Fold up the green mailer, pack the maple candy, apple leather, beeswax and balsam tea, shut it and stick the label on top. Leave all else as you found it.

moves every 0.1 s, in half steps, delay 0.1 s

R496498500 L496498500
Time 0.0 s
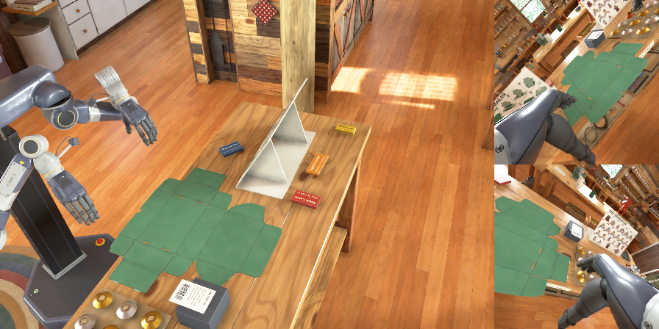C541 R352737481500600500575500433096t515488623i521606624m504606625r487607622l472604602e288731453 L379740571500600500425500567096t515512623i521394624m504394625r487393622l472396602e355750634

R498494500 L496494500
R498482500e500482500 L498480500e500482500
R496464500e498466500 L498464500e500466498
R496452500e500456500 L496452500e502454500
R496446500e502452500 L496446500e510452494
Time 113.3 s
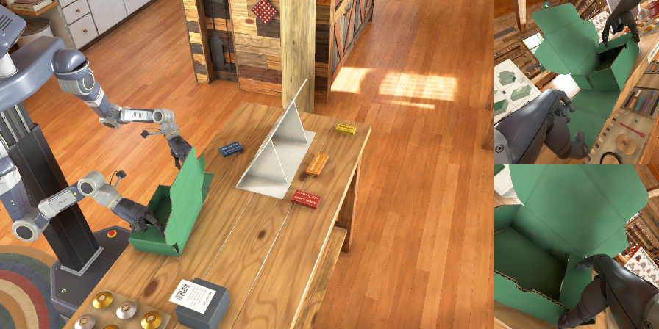C541 R393774487519597483592476468096t516488623i523598626m506607625r490540566l478539559e291769497 L411785568511592464446536576025t516481606i517425608m506456574r490460566l479461560e328760649

L464518511496500490500e518404614
Rm502483502 L478512510e515438564
Ri500505499 Le506478520
Ri500505500
Ri500505499 L502500498500500500500
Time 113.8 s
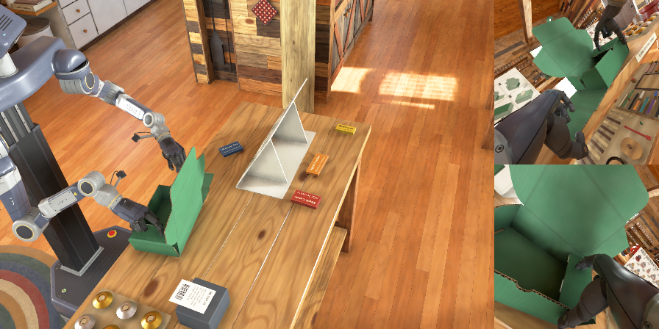C541 R393774487519597482592476468096t516488623i524601625m506607625r490540566l478539559e291769497 L405787571517591462448541575025t516481606i517425608m506456574r490460566l479461560e330746665

Ri500503499
hold
Rm502483503 L500500498
hold
hold
hold
Rm502482503
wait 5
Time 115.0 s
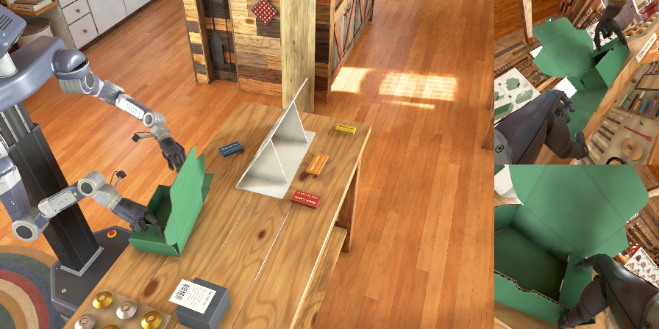C541 R393774486519597482592476468096t516488623i523602626m506607625r490540566l478539559e291769497 L405787571517591462448542575025t516481606i517425608m506456574r490460566l479461560e330747664

hold
hold
hold
hold
Rm502481503
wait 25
Rm502481502
hold
hold
hold
L502518496498494494500e498498504
Rt499500500 L504536494498490488500e502492508
Rm501481503 L506538496498492490500e520482512
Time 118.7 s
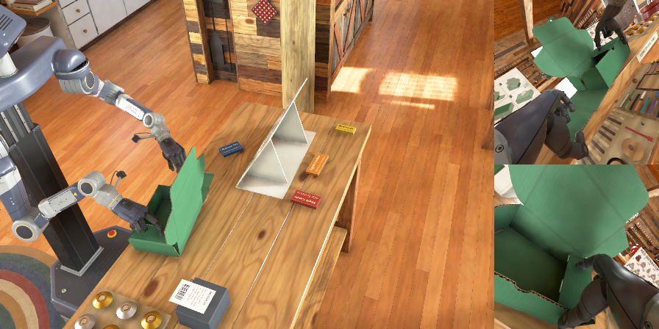C541 R393774486519597482592476468096t516488623i523602626m507606625r490540566l478539559e291769497 L406790570521590462448544573025t516481606i517425608m506456574r490460566l479461560e330746665

L508528496498496494500e540472517
L516518494
L522506492
L524500491
Rt501501500 L522498492
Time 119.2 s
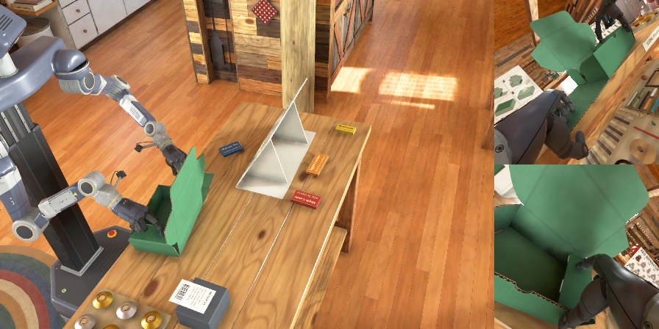C541 R393774487519597482592476468096t514487623i523602626m506607625r490540566l478539559e291769497 L410795569526589461447547571025t516481606i517425608m506456574r490460566l479461560e338743666

L514488494500502500500
Rt501501500 L506478496
Rt501503500 L506474498502506498500
Rt501504501m502480503 L506472494502510498500e526476511
L508470490500512498500e528480507
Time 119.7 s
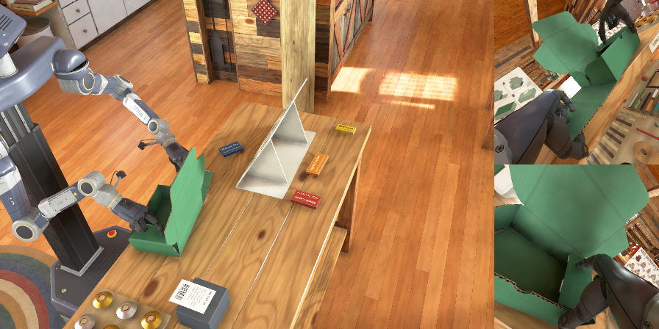C541 R393774487519597482592476468096t515489622i523602625m506607625r490540566l478539559e291769497 L413790568525589461450546573025t516481606i517425608m506456574r490460566l479461560e343740667

Rt501504502 L508472484500514498500
Rt500504501 L512472478502514498500
Rt500503501 L513472470502514498500
Rt499502500 L509462458506514496500e554478489
Rm501480502 L505452448512514496500e576458488
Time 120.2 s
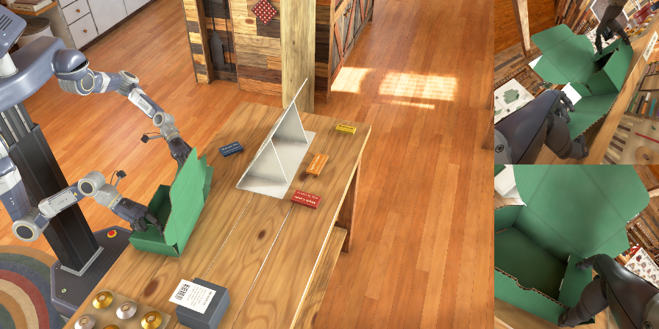C541 R393774487519597483592476468096t516491623i523602625m507606626r490540566l478539559e291769497 L416782563522589459461546580026t516481607i517425608m506456574r490460566l479461560e353736666

L501452442520510494500e578462480
L501456444524504492500e565484465
Rm501481502 L501460440528500493500t500501500e561504449
L499464432534498491500e576502428
Rm499487501 L498466424538496489500e592486408
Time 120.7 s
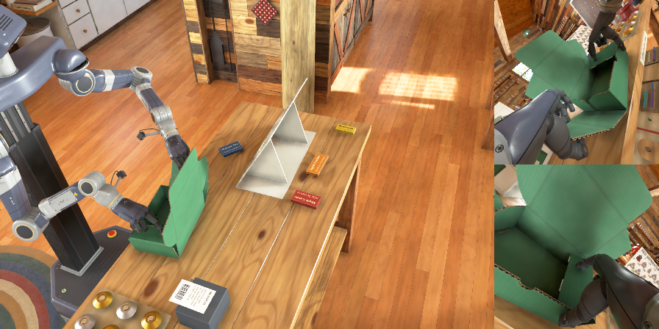C541 R392777487516597484592479468092t515492623i523602625m508596627r490540566l478539559e291769497 L417770549524595478469529591026t516482607i517425608m506456574r490460566l479461560e373731654

Rm499497500 L492468420538498487500e596466388
Rm499502500 L497472454526500487500t500499500
Rt500497500m499508500 L516476520506500490500
Rt500496500m499514499 L530480577492502494500
Rm499513498 L534482603484506494500
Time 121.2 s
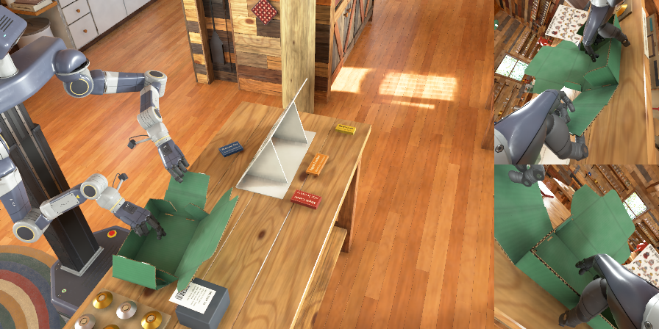C541 R392778487513598486593483467094t515490623i523602625m507595627r490540566l478539559e292769497 L420763542533594498470512595026t516482607i517425608m506456574r490460566l479461560e382725648

L530484593486506496500e438484587
L521490564e463478553
L509504560498504502500e461482545
L496516584494510506500
L490522606488514508500
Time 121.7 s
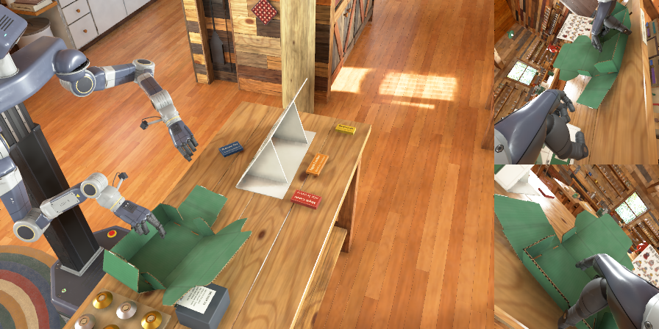C541 R392778487513598486593483467096t515488623i523602625m506606625r490540566l478539559e292769496 L425761564534593489475521595026t516482607i517425608m506456574r490460566l479461560e366721667

L488524614486514508500
L490522600488514508500
L493516572490512506500
L493512542494508504500
L496504518
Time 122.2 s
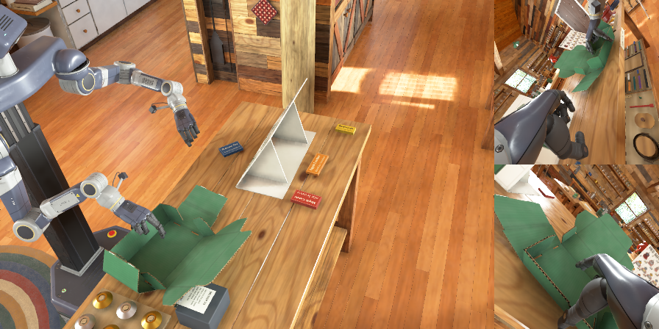C541 R392778487513598486593483468096t515488623i523602625m506606625r490540566l478539559e292769496 L422767589527593474485531594026t516482607i517425608m506456574r490460566l479461560e345730673

hold
hold
hold
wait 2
L496500498
hold
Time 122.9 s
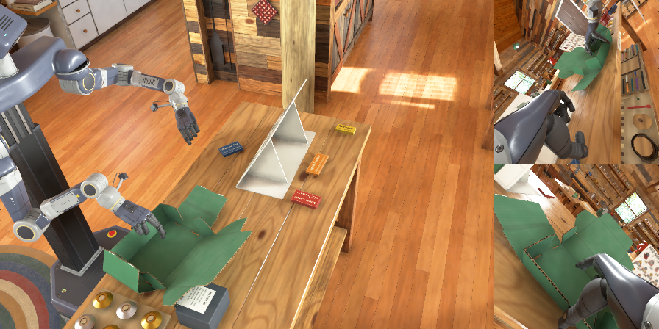C541 R392778487513598486593483468096t515488623i523602625m506606625r490540566l478539559e292769496 L422767590526593474485530594026t516482607i517425608m506456574r490460566l479461560e345730673

L496498500
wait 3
Lt501502504i500496505m500500504
Lt503509512i501487514m499497521
Lt502519516i503477516m499475542
Lt498526512i505477510m500451544
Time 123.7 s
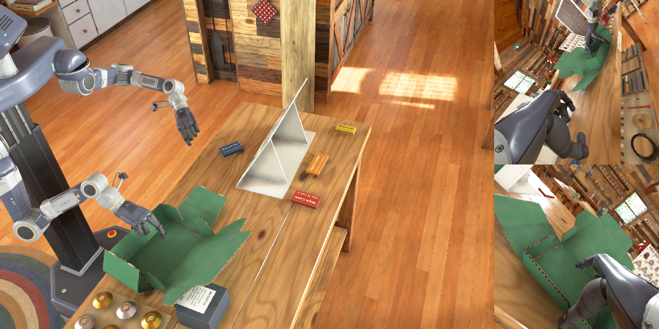C541 R392778487513598486593483468096t515488623i523602625m506606625r490540566l478539559e292769496 L422767590526593474485530594037t518487615i517415619m505456589r490460566l479461560e345730673

Lt498521504i505487503m501443527
Lt498510500i504494500m501464508
Lt499504499i503497499m501482500
hold
hold
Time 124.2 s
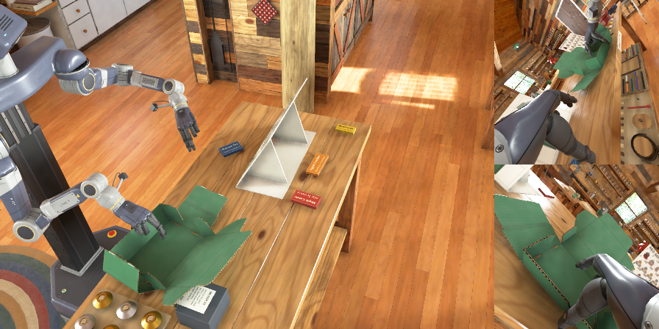C541 R392778487513598486593483468096t515488623i523602625m506606625r490540566l478539559e292769496 L422767590526593474485530594096t515511623i523396625m506396625r490460566l479461560e345730673

Lt500501500
Lm500499500
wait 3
Le496526486
Le489558470
Le487570458
